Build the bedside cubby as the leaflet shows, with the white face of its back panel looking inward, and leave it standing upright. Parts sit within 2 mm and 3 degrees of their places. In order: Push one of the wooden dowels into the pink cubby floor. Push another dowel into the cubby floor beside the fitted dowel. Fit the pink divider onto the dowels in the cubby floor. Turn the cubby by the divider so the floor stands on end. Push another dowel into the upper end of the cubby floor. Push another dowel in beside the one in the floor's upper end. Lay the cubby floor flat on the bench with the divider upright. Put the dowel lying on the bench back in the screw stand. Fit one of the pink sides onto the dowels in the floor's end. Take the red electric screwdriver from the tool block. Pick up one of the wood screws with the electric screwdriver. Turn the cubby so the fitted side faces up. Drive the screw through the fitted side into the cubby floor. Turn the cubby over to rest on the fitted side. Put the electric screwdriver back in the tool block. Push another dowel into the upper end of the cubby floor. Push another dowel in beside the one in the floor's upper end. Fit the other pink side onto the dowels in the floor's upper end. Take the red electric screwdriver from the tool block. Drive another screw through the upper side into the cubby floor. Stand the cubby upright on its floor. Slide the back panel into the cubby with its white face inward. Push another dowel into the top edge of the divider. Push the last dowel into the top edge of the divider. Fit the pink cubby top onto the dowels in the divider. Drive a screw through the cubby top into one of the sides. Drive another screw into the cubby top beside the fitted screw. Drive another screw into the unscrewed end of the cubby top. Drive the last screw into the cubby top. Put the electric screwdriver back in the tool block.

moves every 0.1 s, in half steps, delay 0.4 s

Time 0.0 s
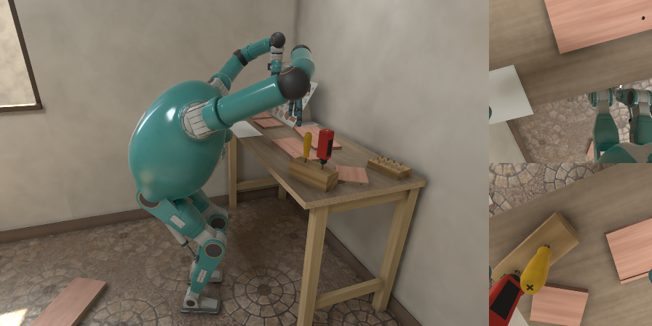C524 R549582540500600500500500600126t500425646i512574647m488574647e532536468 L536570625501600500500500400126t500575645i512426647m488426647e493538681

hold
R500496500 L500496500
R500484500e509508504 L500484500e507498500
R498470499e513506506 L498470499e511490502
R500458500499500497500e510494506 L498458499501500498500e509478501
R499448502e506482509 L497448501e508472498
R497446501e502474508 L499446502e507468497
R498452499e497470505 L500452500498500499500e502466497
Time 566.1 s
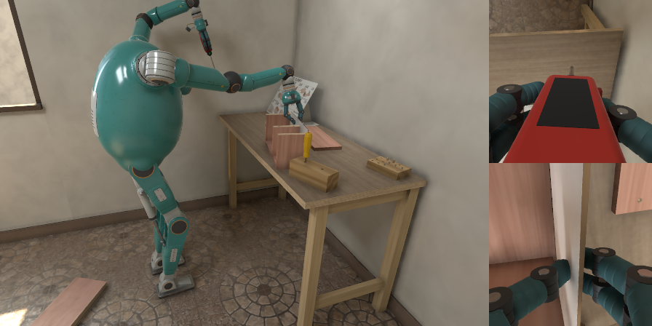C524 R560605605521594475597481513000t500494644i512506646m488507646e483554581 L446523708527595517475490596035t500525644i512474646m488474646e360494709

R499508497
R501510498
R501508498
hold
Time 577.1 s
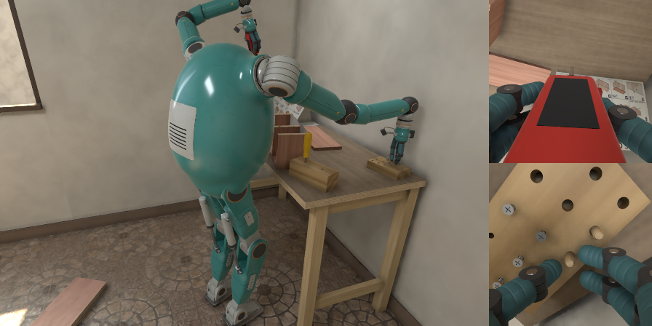C524 R661630546500600500526500597013t500484645i512514647m488515647e590571523 L510523667523595522455490589035t500525644i512474646m488474646e426494649

Rt500505500i500494500m500494500
Rt500505500i500494500m500494500
Rt500501499i500498499m500499499
Rt500504497i500496497m500498498
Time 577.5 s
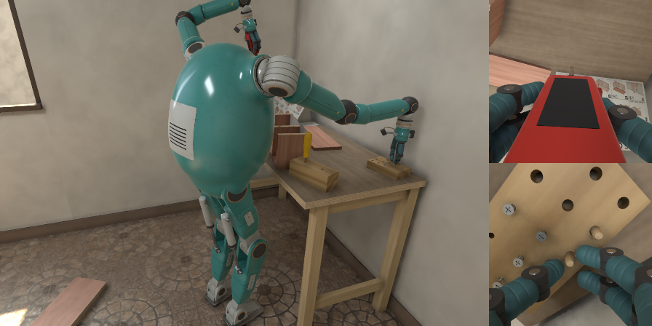C524 R661630546500600500526500597006t500488645i512511647m488511647e590571523 L510523667523595522455490589035t500525644i512474646m488474646e427494649

Rt500506497i500494497m500498498
Rt500507497i500493497m500496498
R498498499t500511495i500490496m500494497
R498496499t500512494i500488495m500493497
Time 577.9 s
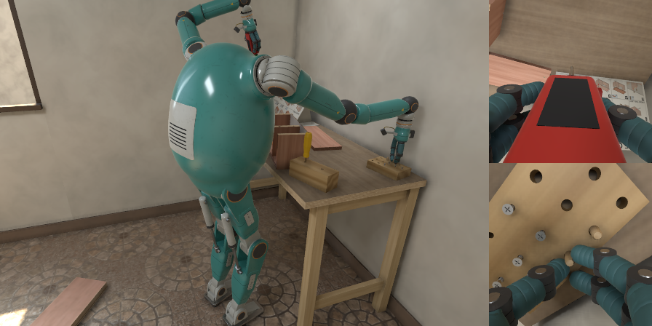C524 R661630546500600500526500597000t500490645i512509647m488506646e590571523 L510523667523595522455490589035t500525644i512474646m488474646e426494649

R500496500i500487494m500494497
Ri500486494
R501498498
hold
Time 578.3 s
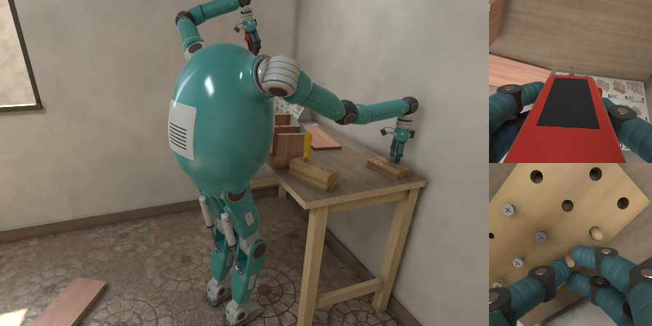C524 R660630546500600500526500597000t500493644i512509647m488502644e590572523 L510523667523595522455490589035t500525644i512474646m488474646e426494649

hold
hold
R500496500
R500494500
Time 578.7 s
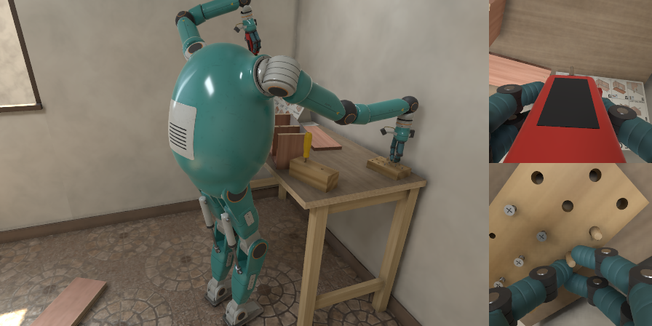C524 R660629546500600500526500597000t500493644i512509647m488501643e590571523 L510523667523595522455490589035t500525644i512474646m488474646e426494649

R500490500
R500488500
R500488500
R500488500
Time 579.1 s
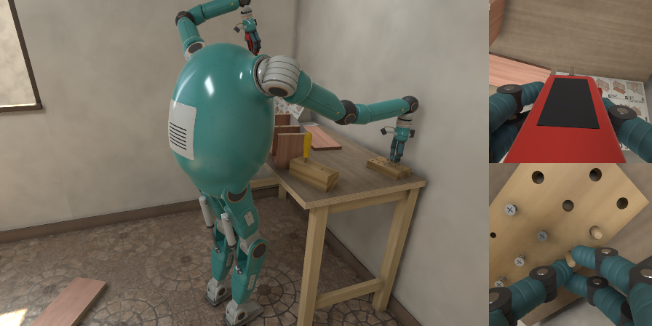C524 R660629546500600500526500597000t500493644i512509647m488501643e590571523 L510523667523595522455490589035t500525644i512474646m488474646e426494649

hold
hold
hold
hold
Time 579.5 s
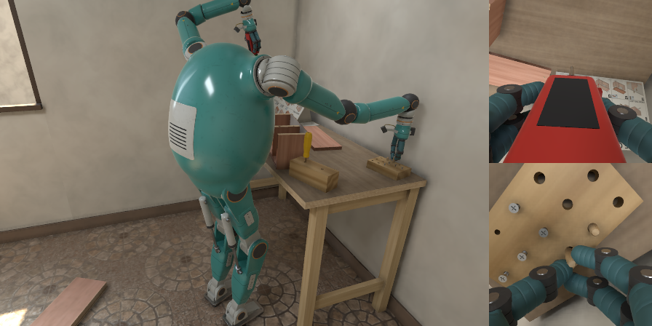C524 R660626546500600500526500597000t500493644i512509647m488501643e590571523 L510523667523595522455490589035t500525644i512474646m488474646e426494649

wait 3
Re504502488
Rt500510496i500485493e508504478
R500500497e511504473
Re511504473
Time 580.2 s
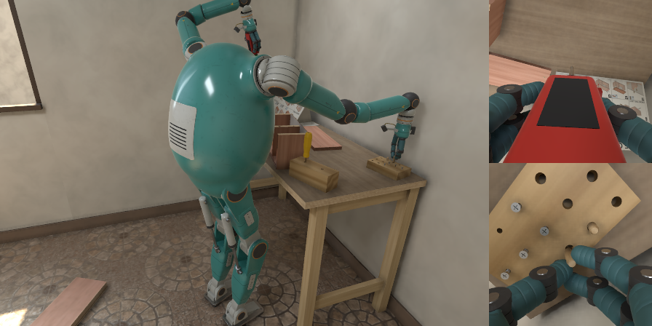C524 R661626546500600500526500597000t500493644i512509647m488501643e590571523 L510523667523595522455490589035t500525644i512474646m488474646e426494649

Re511502473
Re511500473
Re511498473
Re513496474
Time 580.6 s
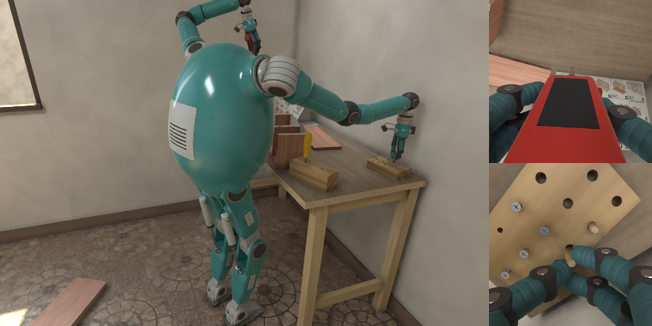C524 R661626545500600499526500597000t500493644i512509647m488501643e592572518 L510523667523595522455490589035t500525644i512474646m488474646e426494649

Re513492474
Re513490474
Re513490477
Re513488477
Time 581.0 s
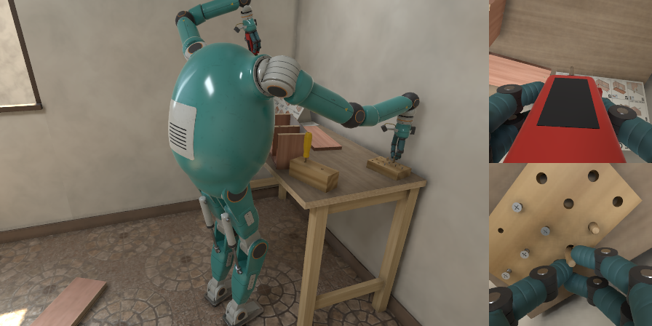C524 R661626546500600500526500597000t500493644i512509647m488501643e594571512 L510523667523595522455490589035t500525644i512474646m488474646e426494649

Re513486477
R500498500e514484480
Re512482482
Re513480484
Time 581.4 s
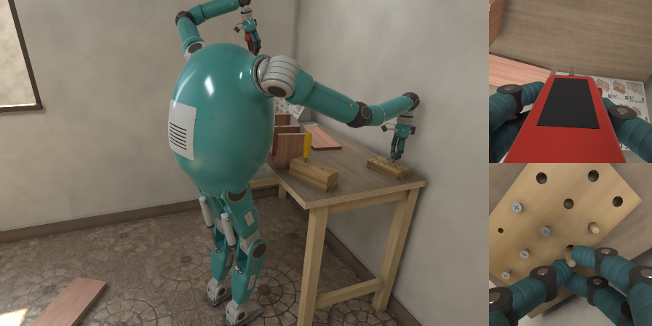C524 R661626546500600500526500597000t500493644i512509647m488501643e597569507 L510523667523595522455490589035t500525644i512474646m488474646e427494649

Re513480484
Re513478484
Re513476487
Re512476489
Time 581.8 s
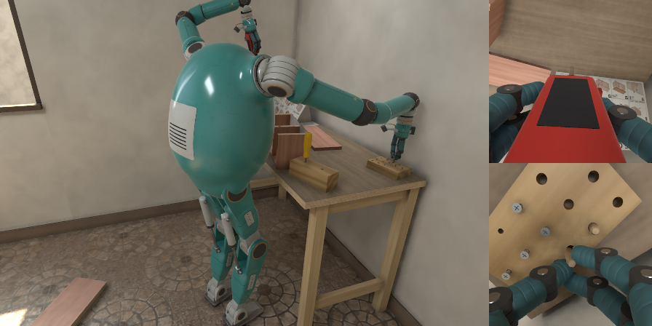C524 R661626546500600500526500597000t500493644i512509647m488501643e599565503 L510523667523595522455490589035t500525644i512474646m488474646e426493649

R498500499500500503500e510476490
Re511474493
Re508474494
Re507472495
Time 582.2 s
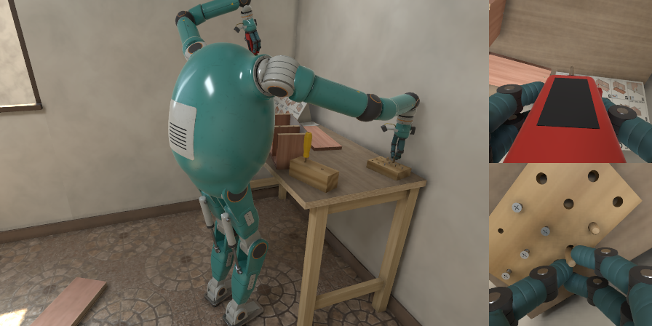C524 R661626546500600500526500597000t500493644i512509647m488501643e602560500 L510523667523595522455490589035t500525644i512474646m488474646e426494649

Re507472498
Re506474499
R501492498e505474497
R500472500e505474491
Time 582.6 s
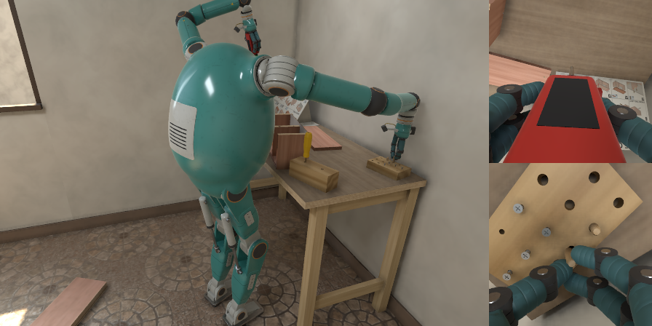C524 R660626546499600500526500597000t500493644i512509647m488501643e604554499 L510523667523595522455490589035t500525644i512474646m488474646e426494649

R493462518503492500500i500484492m500495498
R482466550506478502500
R465472575509466505500
R445472584512458504500
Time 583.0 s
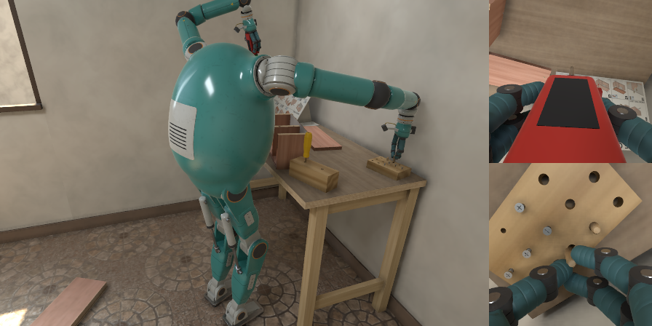C524 R661623546499600500525500597000t500493644i512509647m488501643e605549498 L510523667523595522455490589035t500525644i512474646m488474646e427494650

R425468576513456503500
R412464560510458503500
R404462545506460502500e505482478
R397462535503462503500e504480480
